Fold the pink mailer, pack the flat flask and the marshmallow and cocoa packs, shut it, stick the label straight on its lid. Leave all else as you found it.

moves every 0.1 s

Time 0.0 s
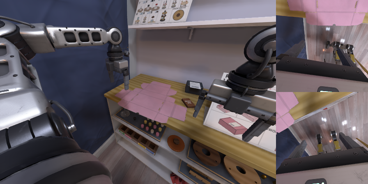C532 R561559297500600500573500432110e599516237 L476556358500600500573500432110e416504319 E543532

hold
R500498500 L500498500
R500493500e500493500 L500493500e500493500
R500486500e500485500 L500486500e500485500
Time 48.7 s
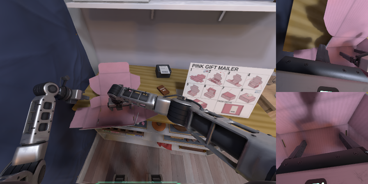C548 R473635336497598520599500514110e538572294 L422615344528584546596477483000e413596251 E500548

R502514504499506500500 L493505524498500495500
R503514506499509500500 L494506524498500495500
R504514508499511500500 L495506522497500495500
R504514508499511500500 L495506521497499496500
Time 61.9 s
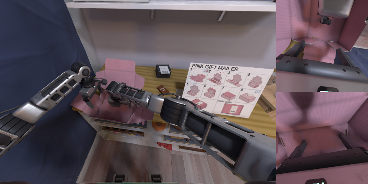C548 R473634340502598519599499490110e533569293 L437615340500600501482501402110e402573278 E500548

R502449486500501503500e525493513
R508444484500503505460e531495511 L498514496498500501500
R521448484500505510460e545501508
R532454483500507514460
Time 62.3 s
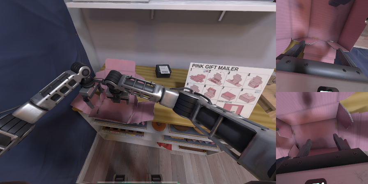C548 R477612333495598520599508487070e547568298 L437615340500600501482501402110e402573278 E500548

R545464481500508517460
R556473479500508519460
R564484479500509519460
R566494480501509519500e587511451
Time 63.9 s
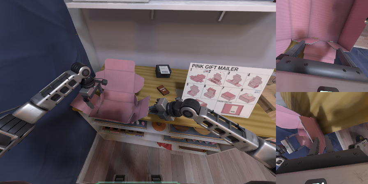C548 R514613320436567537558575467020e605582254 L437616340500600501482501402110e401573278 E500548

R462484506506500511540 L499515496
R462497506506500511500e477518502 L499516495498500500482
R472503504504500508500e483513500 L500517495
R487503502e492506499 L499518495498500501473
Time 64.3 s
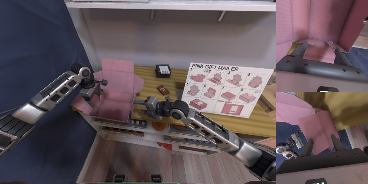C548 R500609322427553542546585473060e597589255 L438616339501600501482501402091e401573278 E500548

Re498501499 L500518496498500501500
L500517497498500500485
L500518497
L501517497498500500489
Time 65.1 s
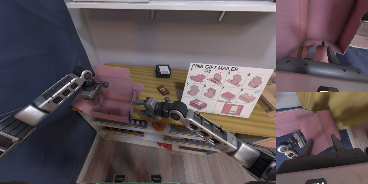C548 R499609322426553543546585474060e596589255 L438619339500600501482501402036e402574277 E500548

L500514497497500500500
hold
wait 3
R499500502
hold
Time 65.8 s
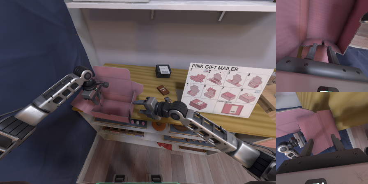C548 R499609322427553542546585474060e596589255 L438619339500600501482501402036e402574277 E500548

hold
hold
R485504505500499500520 L499513498498500500503
R472508508499496499515 L499513499
R469512510495493491500
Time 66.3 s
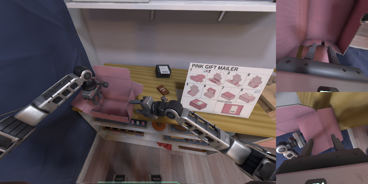C548 R494610323426553540547585474060e591591258 L438619339500600502482502402038e402574277 E500548

R475513511492490482513
R481515510490489477500
R487517510491489474507 L500513497
R493518512495490472497
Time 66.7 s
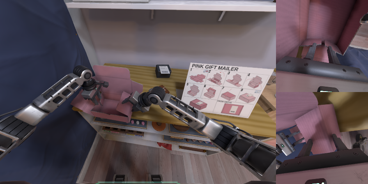C548 R486615326437574524569567474067e577587277 L438619340500600502482502402038e402574277 E500548

R499518514501491472497
R502517512506495472497e471482527
R503516509509499471500
R504515506510501473500
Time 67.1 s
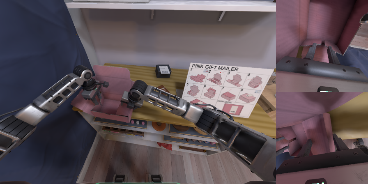C548 R486622331475594524594529484070e564580289 L438619340500600502482502402038e402574277 E500548

R505515504511502475500
R506515504512503479497
R506515504511504483500
R507516502509505485497
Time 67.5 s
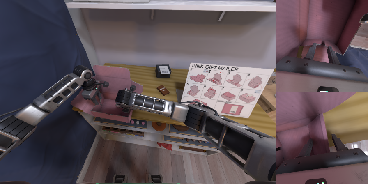C548 R488627333503592538598504483064e554578291 L438619340500600502482502402038e402574277 E500548

R507514500506505487500
R506509500502505490497
R506504500499504492500
R506501499499502496497
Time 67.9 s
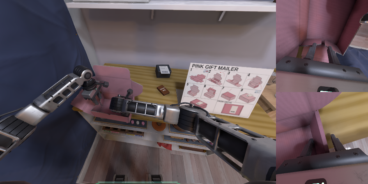C548 R491632332523587543596487475059e547579290 L438619340500600502482502402038e402574277 E500548

R506501499
R505506500500500501497
R502511501
R502513501499500499497
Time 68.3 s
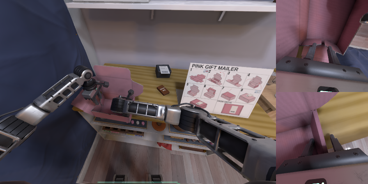C548 R492632332523587544596488475053e549580290 L439619340501600502482502402038e402575277 E500548

R502511501 L497513497497500501500
R502508501499500499497
hold
R503506501500501498497
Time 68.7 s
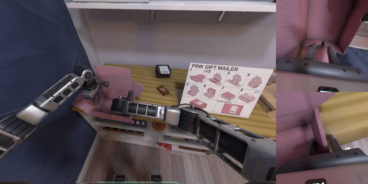C548 R492634332522588543596488475048e549580290 L439619340501600501482501402038e402574278 E500548

R503504501
R503502501500501499497
R503500502e502497503
R503499502500500498497
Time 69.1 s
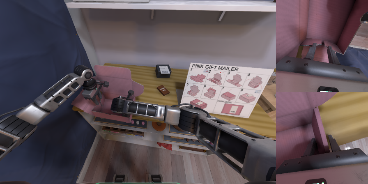C548 R492634332523588542596487475043e549579290 L439619340501600501481501402038e403574278 E500548

R503497502
R502498501501500499497
hold
R501501501500501500497
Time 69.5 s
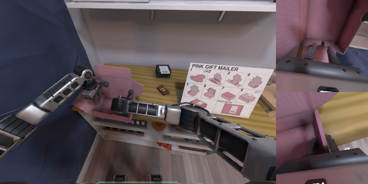C548 R492632332523587543596487475038e549579290 L439619340501600501481501402038e402574278 E500548

hold
R501501501499500499503
R502499503
R503497504500500500497
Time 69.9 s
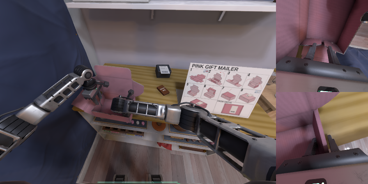C548 R493632332523587543596486475038e549579290 L439619340501600501481501402038e403574278 E500548

R504498503500500500500
R504500502500500499497
R503502502
R503503502500501499497
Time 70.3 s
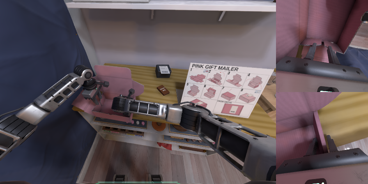C548 R493632332523587543596487476033e550578291 L439619340501600501482501402038e403574278 E500548

R502507501
R502510501499500499497
R501511501
R501511501499500500497
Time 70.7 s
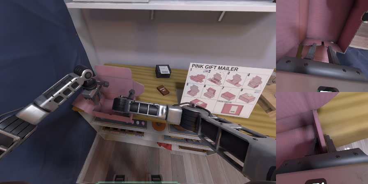C548 R494633333523587543596487476028e550579290 L439619340500600501482501402038e402574278 E500548

hold
R502510501500500499497
R502508501
R501506501500500498497
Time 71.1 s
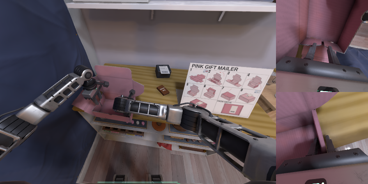C548 R494633333522588543596488476024e551579290 L439619340500600501482501402038e402574278 E500548

R501504501
R501502501501500498497
R501500502
R501499502500501497497
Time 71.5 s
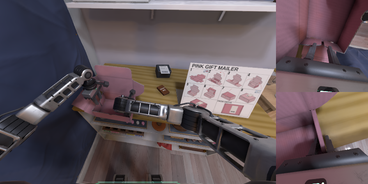C548 R494633332522588543596488476021e551579290 L439619340500600501482501402038e402574278 E500548

hold
R499500501501500498497
R499500501501500499500
R499501501500501499497
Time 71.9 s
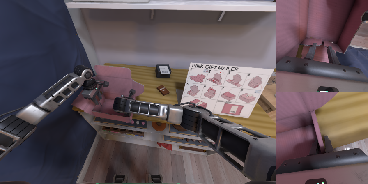C548 R494632332522587543596487476018e551579290 L438619340500600501482501402038e402574278 E500548

hold
R500503502
R500506502500501499496 L499514496
R500510501500501499509
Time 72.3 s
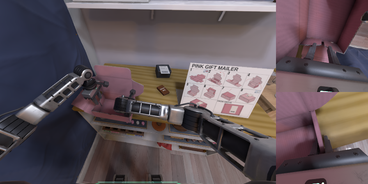C548 R494633333519588544597490477016e552579290 L438619340500600501482501402038e402574278 E500548

R502513501499502497497
R501515501499501498500
R502516501500501498500
R502518501500501498500
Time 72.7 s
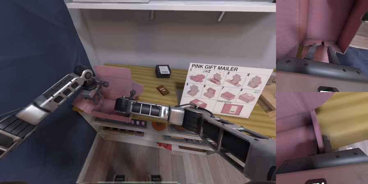C548 R493634333517588544597492477015e552580290 L438619340500600501482501402038e402574278 E500548

hold
R503516501500501497496
R503512501500501496509
R504508501501501495497
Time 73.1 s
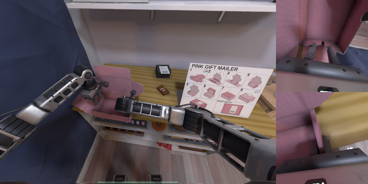C548 R493634333517589543597492478014e553580290 L438619340500600501482501402038e402574278 E500548

R503504502501501496509
R503501502
R503501502
R503501502
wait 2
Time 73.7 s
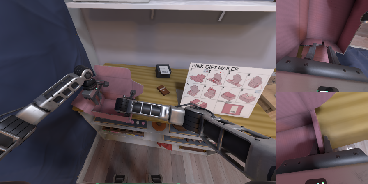C548 R493633332517588543597492478014e553580289 L439619340500600501482501402038e402574278 E500548

hold
hold
R502502502501500499505 L498499497501500496500
R500501502501499502500e506498502 L498483497505500491500
R500502502501498504505 L499459498513501487500
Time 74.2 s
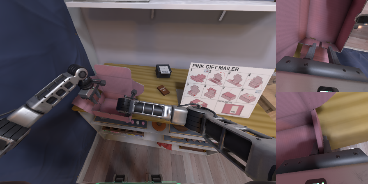C548 R493633332512589545598497480010e555580289 L438614339509599507482508402039e400574274 E500548

R501502501500498503505 L500445499517499485495
R505502501500498502505 L499461500507486487500
R511502503500498500505 L499485502494471488495
R518502506 L500497503487463488500
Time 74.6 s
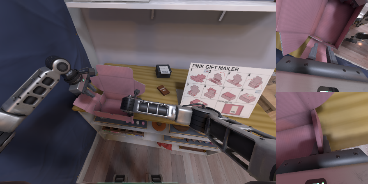C548 R495633333509589545598499482009e560580289 L438601339522596518504517402029e394572269 E500548

R522502506 L500498503486462488495
R524502506501499500500 L499498502486462489500
R525502507501498499500 L499498503486462489495
R526502507 L499498503486462489500
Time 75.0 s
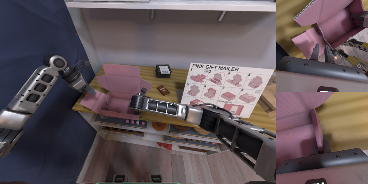C548 R506633336508589545599499484009e569579288 L438599340531594512563489423019e397574271 E500548

R526502507500499499500 L499498503486462489495e503504500
R525502507500499500500e522494499 L499498502486462489500e499500498
R523502507501499500500 L498498503486463489496
R520502505501499499500 L490501503487467490500
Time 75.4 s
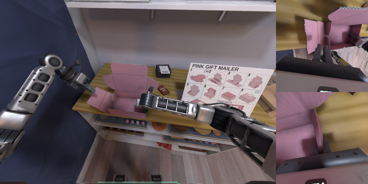C548 R515633338507589545599499486009e578577288 L437598341539591512588468464010e398576270 E500548

R516502504501499499500 L482503503489470491497
R510502503 L478504503490472492500
L478505504491473492497
L478505504491473492500
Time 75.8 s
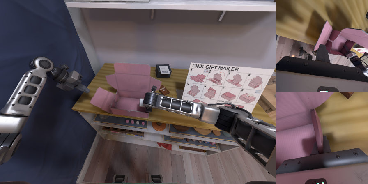C548 R519633339507589545599499486009e581576287 L428600343545588517587453514000e397577267 E500548

L479506503491475493500
L484515503494485495500
L491524502498495498500
L497519501
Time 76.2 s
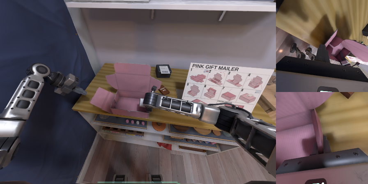C548 R519633339507589545599499486009e581576287 L422607344547586519580450533000e397579264 E500548

L499508500500500501500
L500501500
hold
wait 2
L500499500
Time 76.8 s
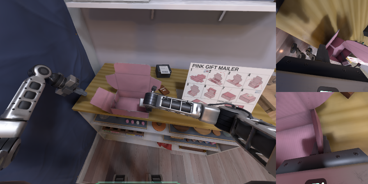C548 R519633339507589545599499486009e581576287 L422608344546587519580450533000e397579264 E500548

L500499499
L500499499
hold
hold
hold
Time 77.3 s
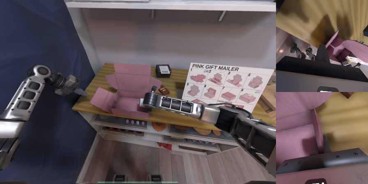C548 R519633339507589545599499486009e581576287 L422607343546587519580450533000e397579263 E500548

L498527503
L499550505
L513547501
L530522497501501499500
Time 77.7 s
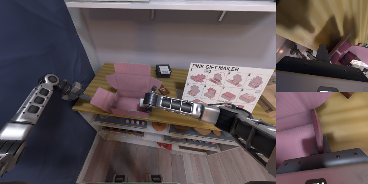C548 R519633339507589545599499487009e582576287 L424622344546587519580450533000e400583262 E500548

L539488496504501492500
L540462496507500484520
L537461496508500480500
L536474494508500479540
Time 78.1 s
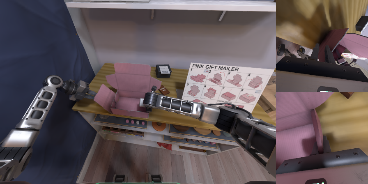C548 R519633339507589545599499486009e581576287 L438613343559577524572436529020e404587258 E500548

L537490493508500479540
L538500492508502481530
L537507495504512487500
L534508498501521496497
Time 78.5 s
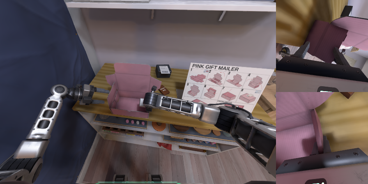C548 R519633339507589545599499487009e581576287 L454609339579555529551416519080e411594254 E500548

L530510501498521509500
L526512501497516519497
L520514503497512525500
L514517505499511528497
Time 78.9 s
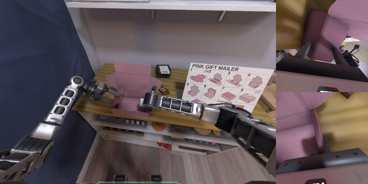C548 R520633339507589545599499486009e581576287 L467615340570571504571429504074e414589268 E500548

L508517509504510528500
L504517512510508526497
L501516511515505525500
L499515508517501524497
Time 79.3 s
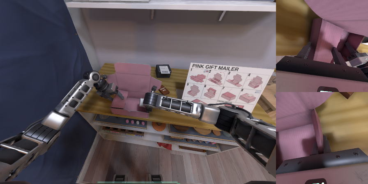C548 R520633339507589545599499486009e581576287 L469621343543590505590458490068e417586276 E500548

L497514506518499522500
L496514506519498520497
L495514505518497516500
L494516504516496513497
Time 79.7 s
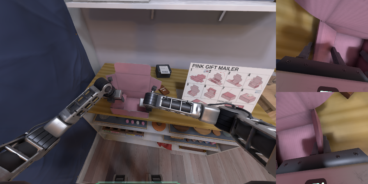C548 R519633339507589545599499486009e581576287 L468627346511593534599494484062e417588272 E500548

L492515503513495511500
L492513503510495510497
L493508502506495510500
L493503501502496509497
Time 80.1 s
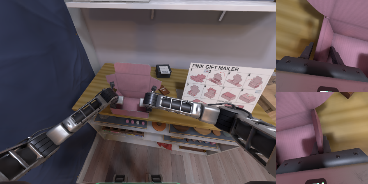C548 R519633339507589545599499486009e581576287 L465632347494588548599511492057e418591269 E500548

L493500501
L493499501500500500497
L495500501500500499500
L497503501500500500497
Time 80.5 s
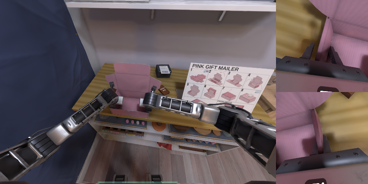C548 R519633339507589545599499486009e581576287 L463632347491587548599514493051e418590269 E500548

L498507501
L497510500499500501497
L496511500499499501500
L496510500500499501497
